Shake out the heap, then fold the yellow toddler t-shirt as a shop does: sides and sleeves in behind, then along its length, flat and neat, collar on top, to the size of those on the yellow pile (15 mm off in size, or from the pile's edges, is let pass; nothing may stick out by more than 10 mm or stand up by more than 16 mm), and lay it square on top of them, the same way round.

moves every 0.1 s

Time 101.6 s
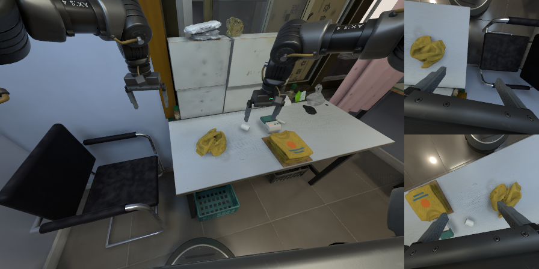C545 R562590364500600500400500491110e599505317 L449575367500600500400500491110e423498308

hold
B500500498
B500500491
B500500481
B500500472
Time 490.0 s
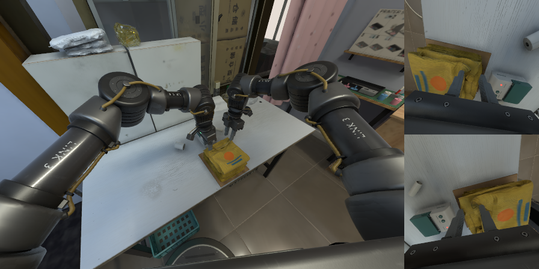C545 R536630376491599488550494414035e572538334 L508630360514599501452506587034e453539321

R503485495501500503500 L502486495503499499500
R502488496500501503500e512489497 L502489496503500499500e493488500
L501493498
L500497499
R499500500
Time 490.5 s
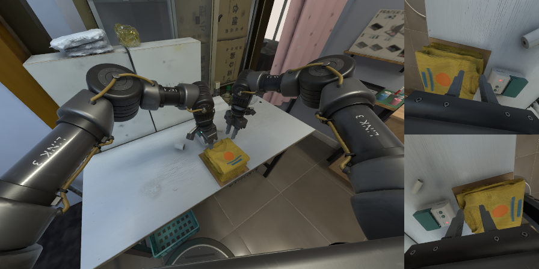C545 R537626375488599489550496413035e577534333 L508626358515599505451503587034e450535321

hold
hold
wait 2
R501501499501500500492 L501502499500500501492
R501503498502500499484 L502504497500499501485
R502505498502500499500 L503505496500499502500
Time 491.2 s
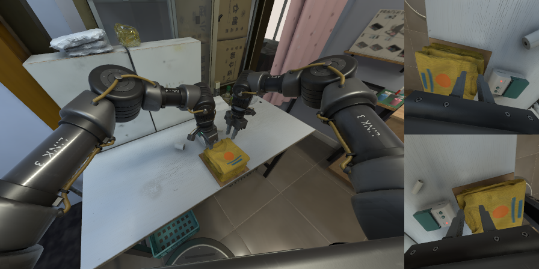C545 R537627374489599490550497413025e578534333 L509627358514599505451503587019e451536321

R502507497502500499479 L504506495500500502487
R502508497503500499500 L504507495500500503500
R502508496503500499495 L504508495500500503495
R502508497502500499500 L503508495
R502509498501500499500 L502509496500500502500
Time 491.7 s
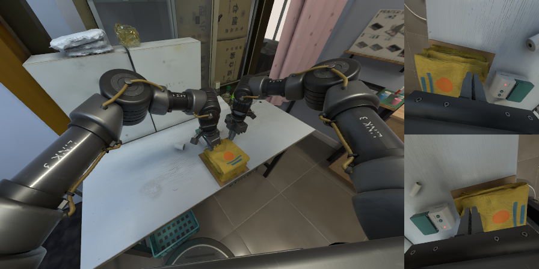C545 R538631373490599494550500413003e581536333 L511631355510599505451501587003e455538320

R500510499 L501510497
R500510499 L500510499
R500511500 L500511500
R500511500 L500511500
R500512500 L500512500
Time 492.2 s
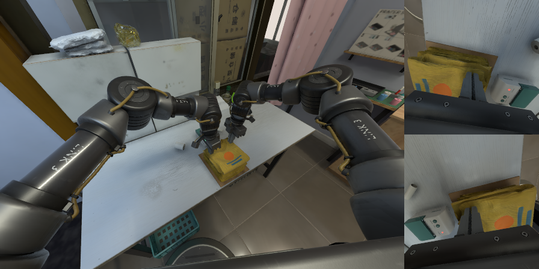C545 R538636373491599494550500413003e580539333 L511636355509599505451501587003e457542320

R500510500 L500511500
R500509500 L500509500
R500507499 L500506500
R500504499 L500503500
hold
L500501500
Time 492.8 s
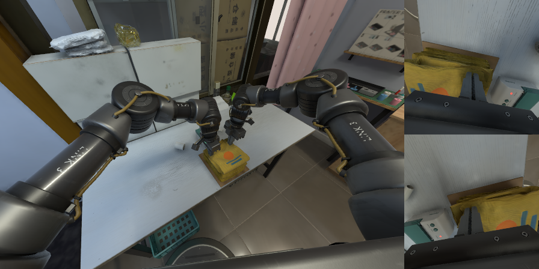C545 R538640373491599495550500413003e580542334 L511640355509599505451500587003e458544320

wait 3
R499501501 L499501500
L499501501
R498501502 L498501502
R498501503 L497501503
R498501504 L497501504
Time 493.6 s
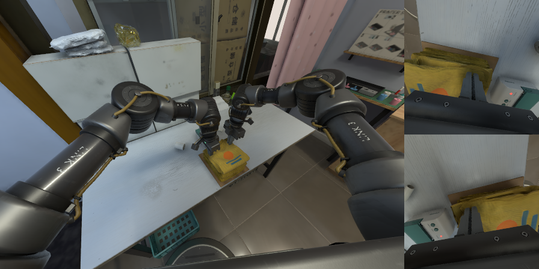C545 R538640373491599494550500413003e579542334 L511640356509599505451500587003e457545321

R497501504 L497501504
L498501503
R498501502 L498501503
R499500502
hold
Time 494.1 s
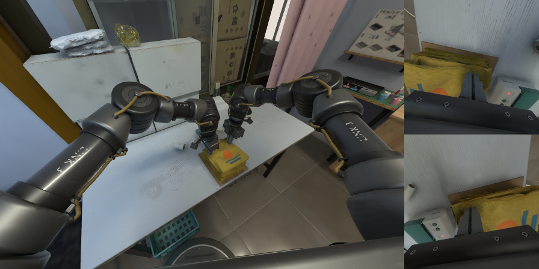C545 R537640374491599494550500413003e578543334 L510640357509599505451501587003e457545321

hold
hold
hold
hold
R499498500 L499497501
R499494500 L499493501
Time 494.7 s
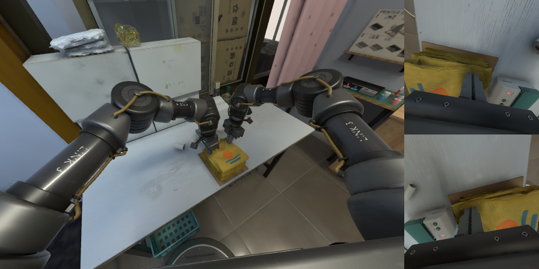C545 R537639374491599494550500413003e578542334 L510639357509599505451501587003e457545320

R500489500 L500489501
R500486500 L500487500
R500485500 L500485499
R500486499 L500486498e498485499
R503488494 L503488494e499488499
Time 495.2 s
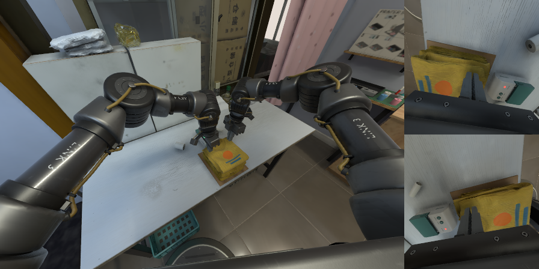C545 R537632374491599495550500413003e579538333 L510633356509599505451500587003e456539320

R507491488 L507491489e500492499
R511492482 L512491482e501494499
R513492476 L515492477e504492498
R516492472 L517492473
R517492469 L518492470
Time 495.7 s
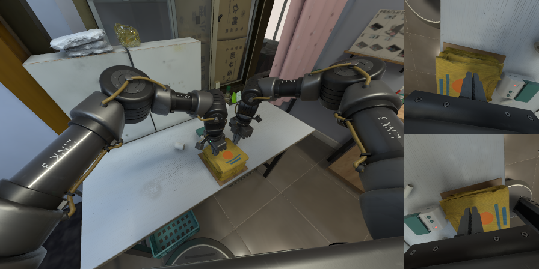C545 R543629363491599495550500413003e590534330 L516629346509599505451500587003e458536319

R518492468e530491488 L519492469
R517493468500500500500e529490487 L519493469500500500500
R516494470 L518494471
R515495473 L516495474
R512496478 L513496479
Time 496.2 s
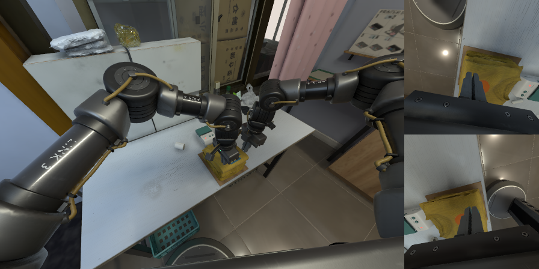C545 R551625349491599495549500413003e604530324 L525625332509599505451500587003e462533318

R509496484 L510497484
R504498491 L505498491
R501499496
hold
R500500500
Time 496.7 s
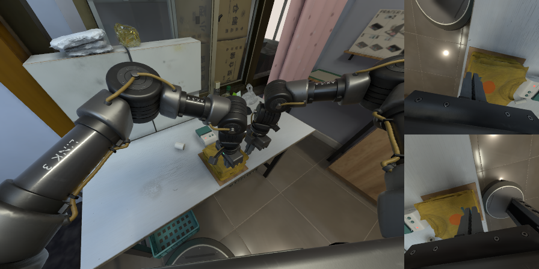C545 R553625345491599495549500413003e608530322 L527625329509599505451500587003e464533317

hold
R501502500 L500502500
R501506499 L500505500
R501511498 L501508499501500500500
R501515498501500500500 L501511499
R502516498 L501513499501500501500
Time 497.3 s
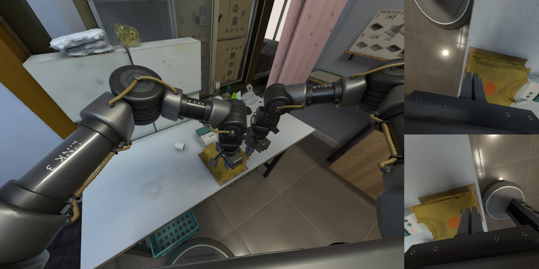C545 R554628345491599495549500413003e609532322 L527628329509599506451499587003e465535317

R502515497501500501500 L501513499
R501513498 L500511500
R500509500 L499509501
R499507501 L499507501
R498505502 L499506501e503501499
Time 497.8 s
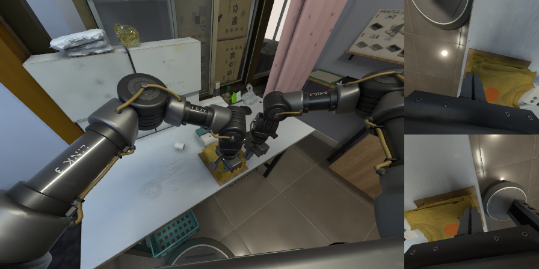C545 R554634344490599496549501413003e609537323 L527633329508599506451499587003e466539317

R498505501 L500505500
R499504501 L500505500
R499504502 L499504501
R498503503 L498504502
R498502503 L498503502
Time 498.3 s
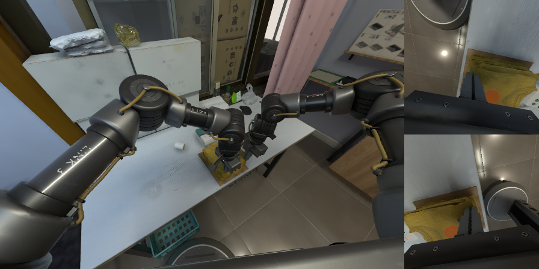C545 R553636345490599496549501413003e608538323 L527635329508599506451499587003e466540317

R498502503 L498502502
R497502503 L498502502
R497501503 L498502502
R497501503 L498502502
R498501503 L498502502
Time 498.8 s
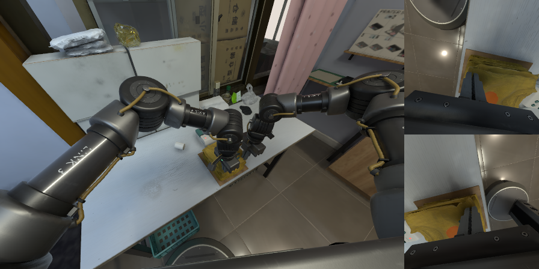C545 R552637347490599496549501413003e606539324 L526636330508599506451499587003e466540317

R499502502 L498503501
R499503501e498499501 L499504501
R499504500e498499501 L499505500
R499504501 L500505500
R500504501 L500505500
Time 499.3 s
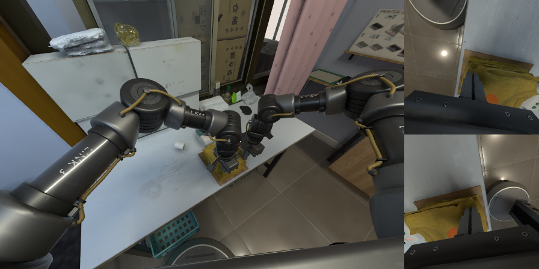C545 R552638348490599496549502413003e605539325 L526638331508599506451499587003e466542318

R500503500 L500504500
L499503500
R500502500
hold
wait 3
R500502501501500500506 L500501501501498500506
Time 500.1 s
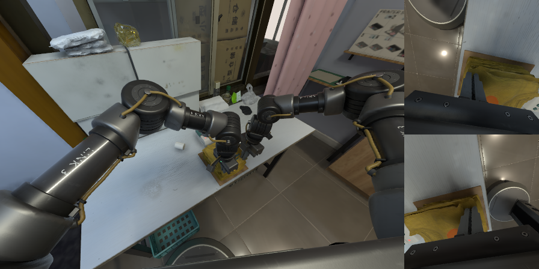C545 R551639348490599496550502413003e605539325 L526639331508599506451499587003e466543318

R500502501501500501509 L499501502502497501509
R499501502501500501500 L498501502502496501500
R499501502501500501509 L498501503501497501507
R498502503 L498501503501498501500
R498501503501500500507 L498501504500499500508
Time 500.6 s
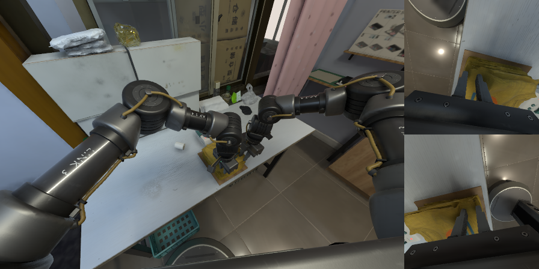C545 R551639349489599498550504413020e606540325 L525639332507599509446496584019e466543318

R497501504 L497500504
R497501504500500500507 L497500504500500500507
R497501505 L497500504
R498500505500500500508 L497501504500500500508
R498500505 L497500504
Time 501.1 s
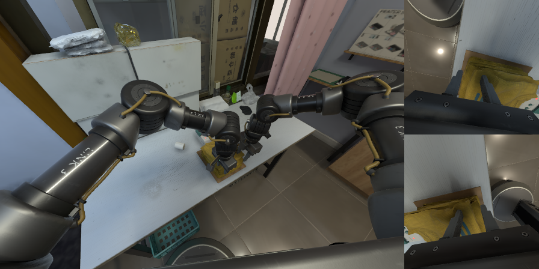C545 R550639351489599499550504413041e604540326 L524639334507599509446496584042e465543318

R497500504500500500507 L497500505500500500507
R497501505 L497500505
R497500505500500500508 L497500505500500500508
R497500505 L497500505
R496500505500500500508 L497500505500500500507
